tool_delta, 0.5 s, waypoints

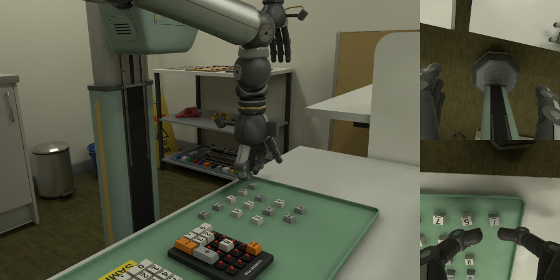R 89 292 731, 2 100 2, 53 -3 84, 18, tips 0 -19 129, 23 102 129, 0 17 130, -23 102 130. L 178 51 1041, 0 100 0, -53 0 -85, 126, tips 0 76 145, 23 -74 147, 0 -74 147, -23 -74 147. Base. Camera 327, 0 27 96, 100 2 0

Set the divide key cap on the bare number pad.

R503513519501500499499t500500500i500500500m500500500r500500500 L500500500500500500500 B500500500
